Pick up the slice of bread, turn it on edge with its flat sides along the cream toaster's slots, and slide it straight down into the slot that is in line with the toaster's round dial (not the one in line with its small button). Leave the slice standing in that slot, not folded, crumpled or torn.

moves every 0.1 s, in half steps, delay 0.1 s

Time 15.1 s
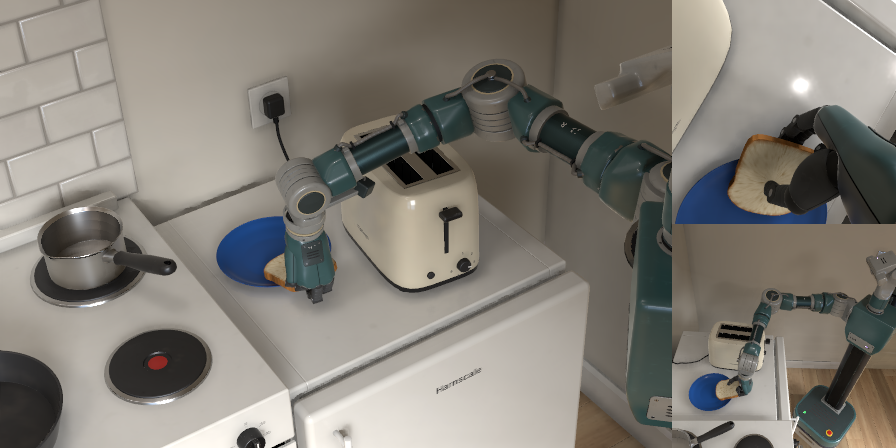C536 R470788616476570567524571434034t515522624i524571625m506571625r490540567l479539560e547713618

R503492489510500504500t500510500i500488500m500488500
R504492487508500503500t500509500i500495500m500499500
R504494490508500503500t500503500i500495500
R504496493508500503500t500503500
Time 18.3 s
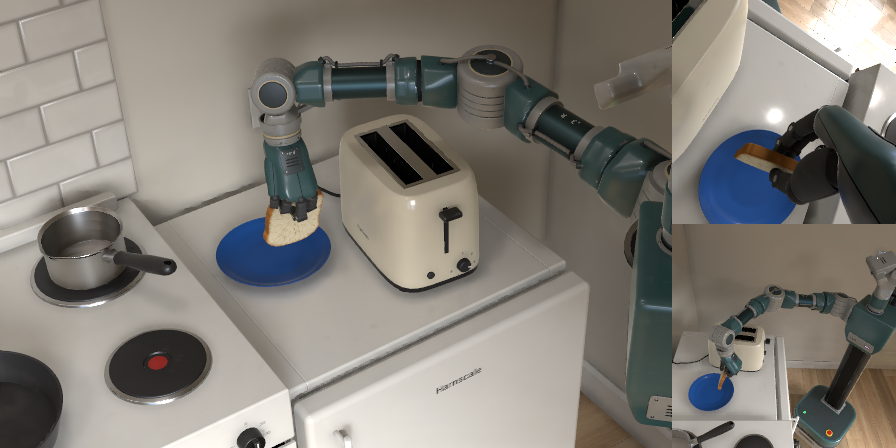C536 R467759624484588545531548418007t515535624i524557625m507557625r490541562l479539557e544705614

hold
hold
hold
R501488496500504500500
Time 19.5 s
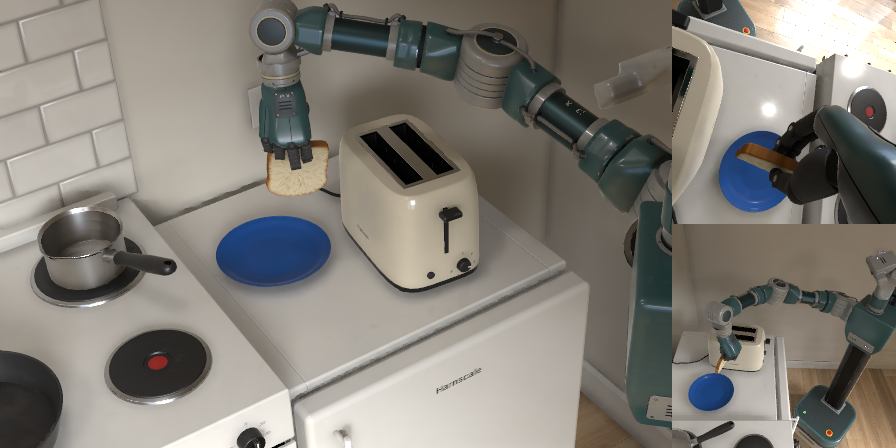C536 R470735626497589546508546411007t515535624i524557625m507557625r490541562l479539557e544694611

R546406516492556497500e516464499
R556420520489558497500
R565432523486562497500
R570450526483562500500
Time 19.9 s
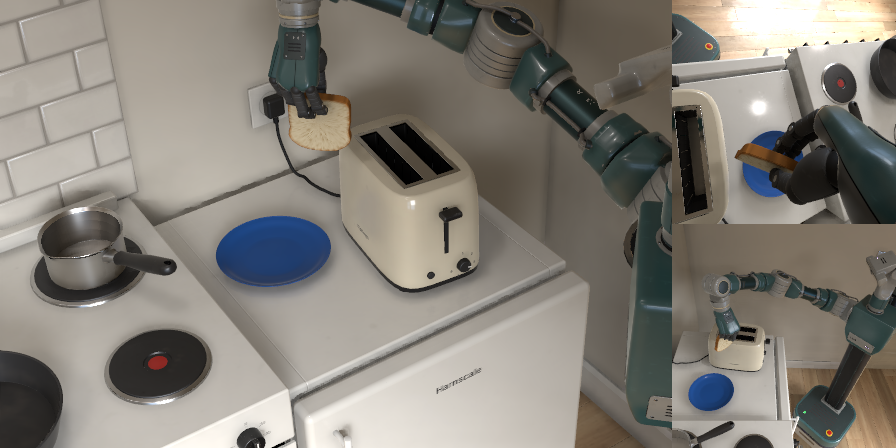C536 R481714630518592535470539413007t515535624i524557625m507557625r490541562l479539557e548687612

R576466529482562504500
R584484532480560508500
R590500532477558511500e622534562
R592516531476554515500
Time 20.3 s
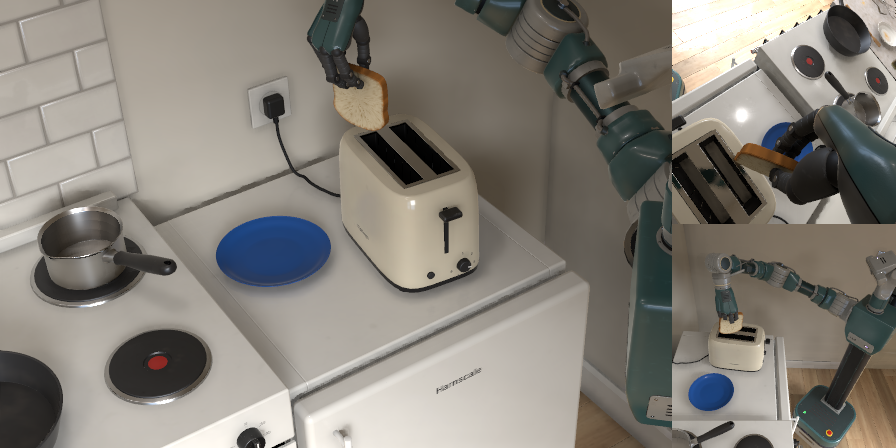C536 R497709636525596512434526430007t515535624i524557625m507557624r490541562l479539557e565688623

R589526528477548520500
R577532525483540520500
R563532519486530517500
R542526512490518513500
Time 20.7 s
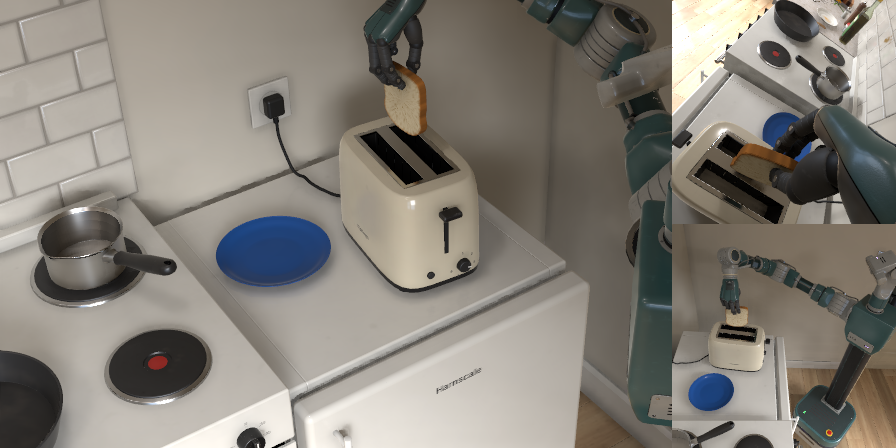C536 R514715641513599492412507453007t515535624i524557625m507557624r490541562l479539557e593700632

R527518505493510510500
R514508500
hold
hold
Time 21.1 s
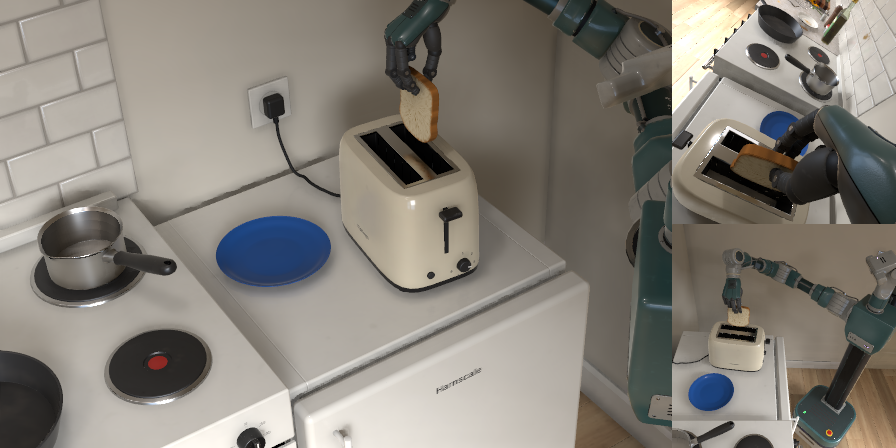C536 R519718643506599487409500459007t515535624i524557625m507557624r490541562l479539557e603707634

hold
R500508497500504500500
R500518497501506501500
R501530499501508501500
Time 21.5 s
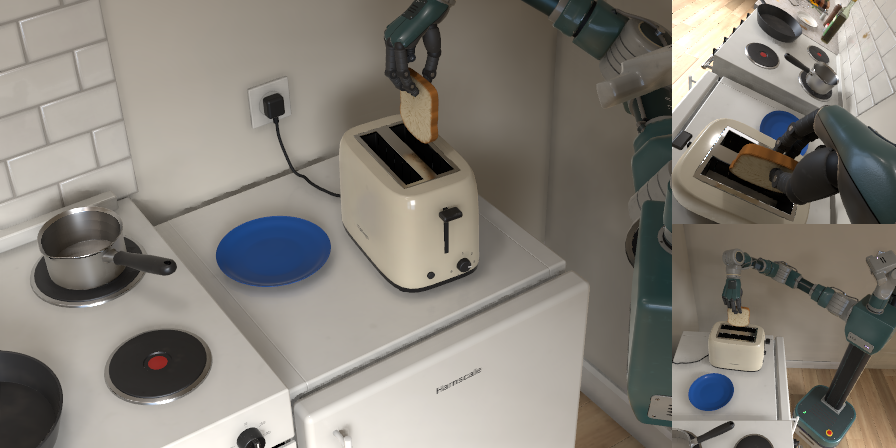C536 R518719643506599486408500460007t515535624i524557625m507557624r490541562l479539557e603707634

R503538497500508500500
R501544496
R501550496
R501554499
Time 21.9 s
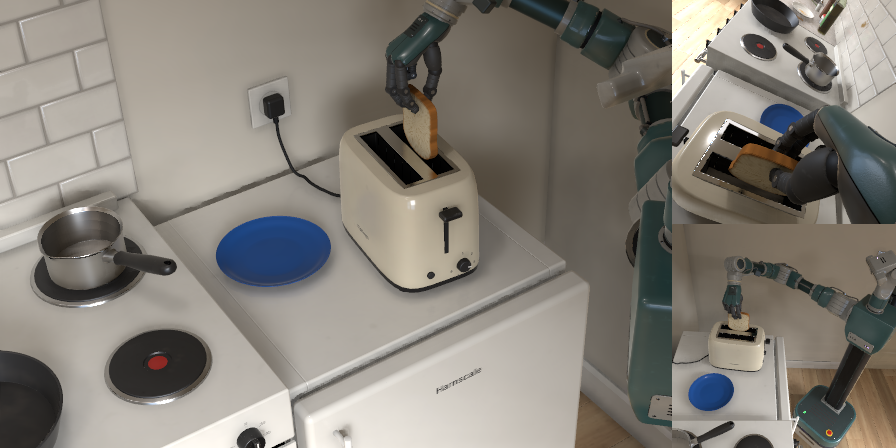C536 R518728643505599486407500464007t515535624i524557625m507557624r490541562l479539557e607710634

R501556499
R501552499501500501500
R501546496
R503532497
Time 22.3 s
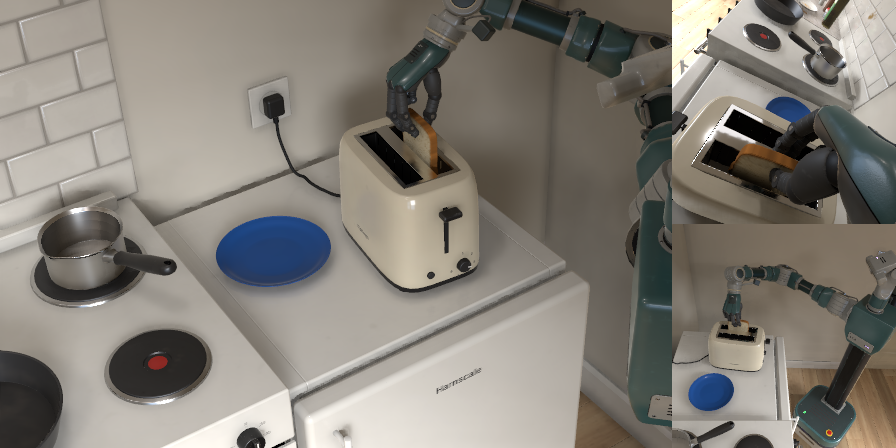C536 R518738643505599486407500464007t515535624i524557625m507557624r490541562l479539557e610713633

R503518497
hold
R501500496
hold
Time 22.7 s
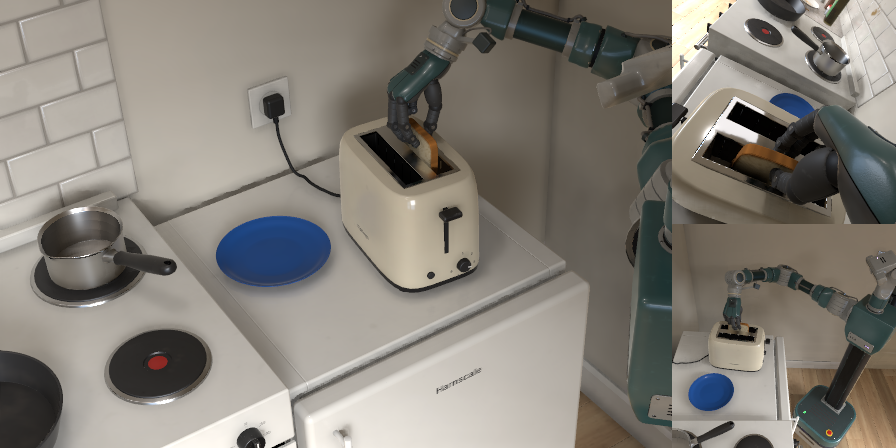C536 R518743643505599487407500464007t515535624i524557625m507557624r490541562l479539557e611714633

hold
R501500499t500499500i500502500m500502500
Rt500491501i500510501m500510501r500500502l500500501
Rt500483501i500518501m500519501l500500502
R501496496t500482501i500518501m500519501r500500502
R501492496t500487500i500513500r500500502l500500502
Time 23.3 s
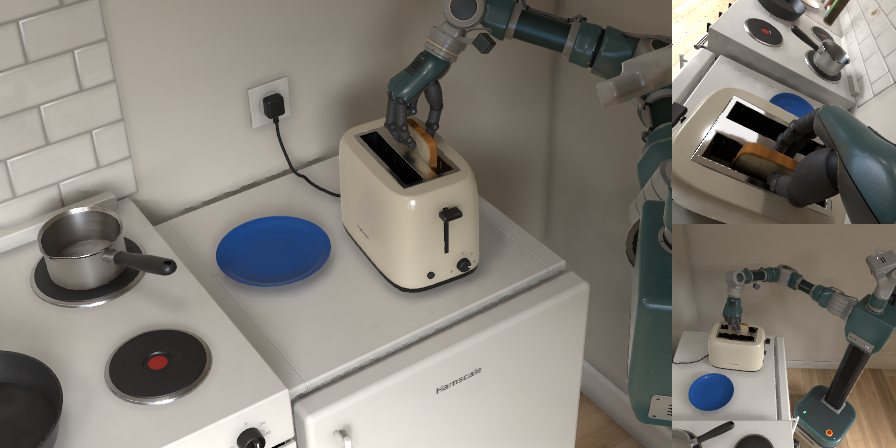C536 R518743643505599487407500464025t515527624i524566626m507567625r490541564l478539558e611714633

R501486496
R501476496r500499501
R501466496
R503450497499500501500
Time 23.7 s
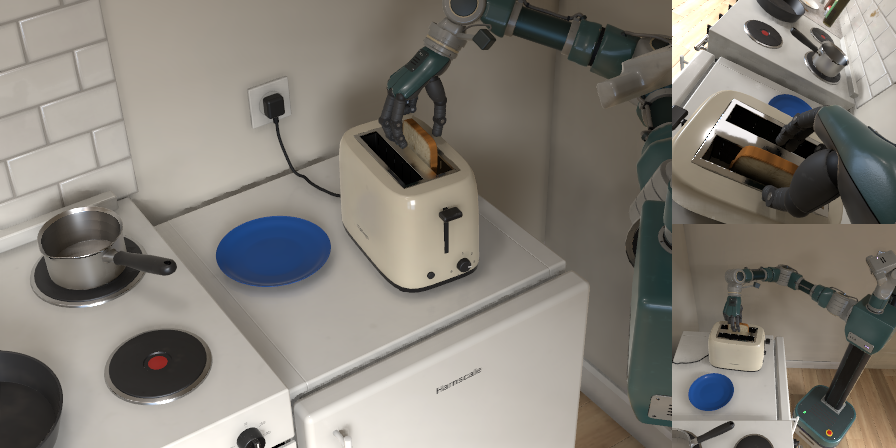C536 R518741643505599487407500464050t515514625i524579626m507579626r490541566l478539560e611714633

R507438499499500504500
R510428502499500504500
R511424500497500506500
R510432499497500506500
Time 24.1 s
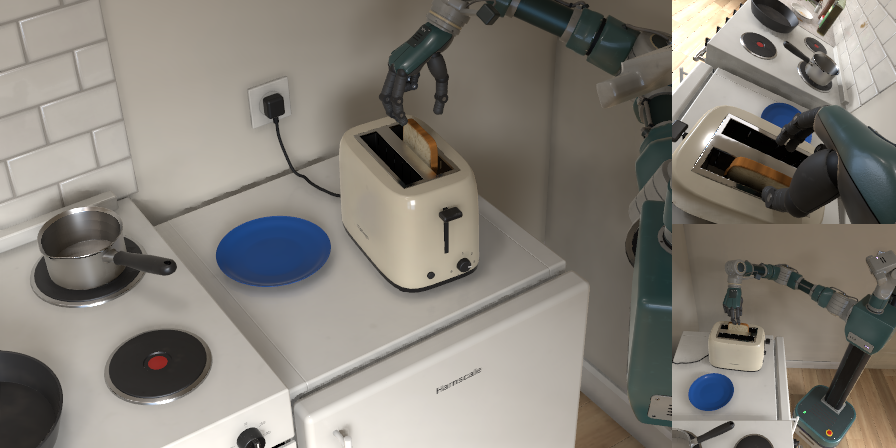C536 R519731643503599486407498464050t515514624i524579626m507579626r490540566l478539560e609712633

R510446499499500504500
R508464500499500504500
R504478499
hold
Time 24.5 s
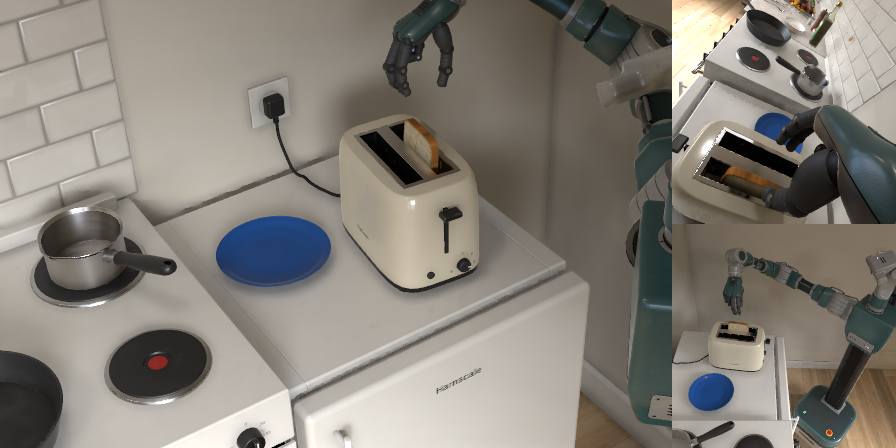C536 R521717644499599484407493464050t515514624i524579626m507579626r490540566l478539560e607710633

hold
R503498497
hold
hold
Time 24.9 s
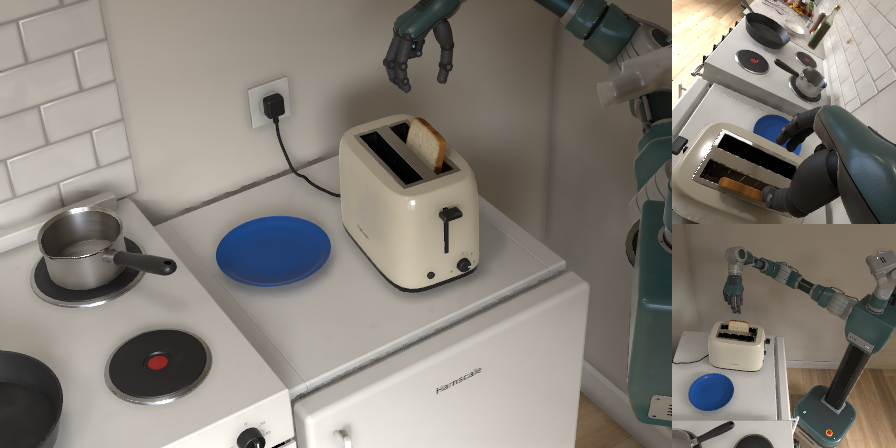C536 R521716644499599484407493464050t515514624i524579626m507579626r490540566l478539560e607710633

hold
hold
hold
hold
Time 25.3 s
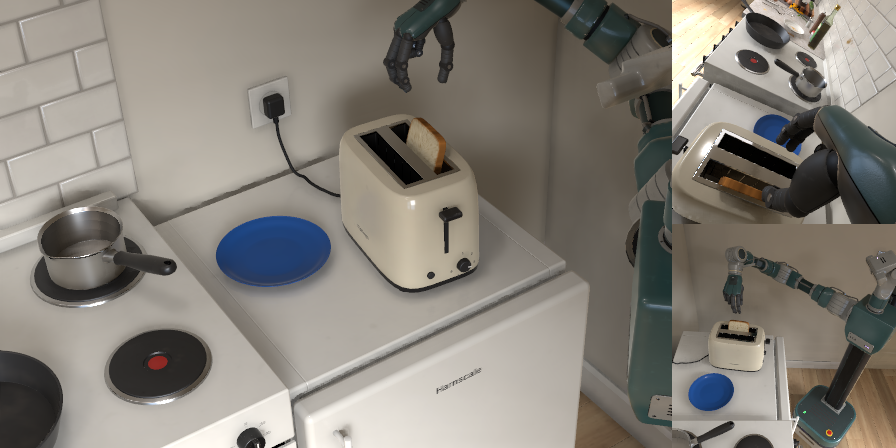C536 R521716644499599484407493464050t515514624i524579626m507579626r490540566l478539560e607710633

hold
hold
hold
hold
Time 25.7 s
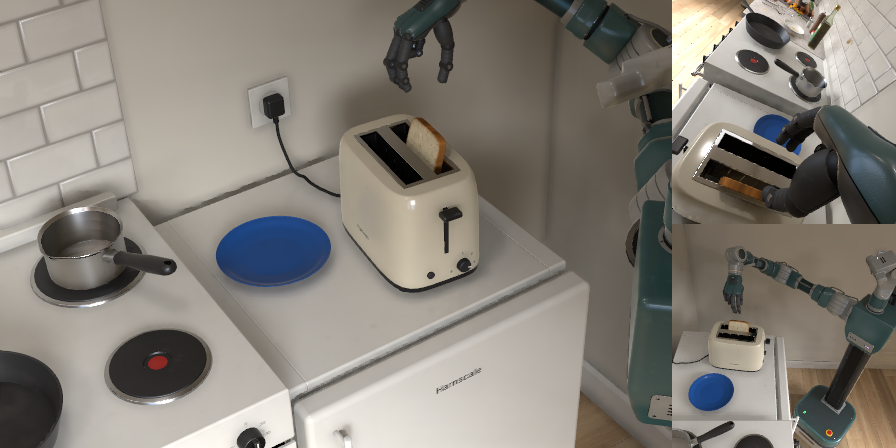C536 R521716644499599484407493464050t515514624i524579626m507579626r490540566l478539560e607710633

done
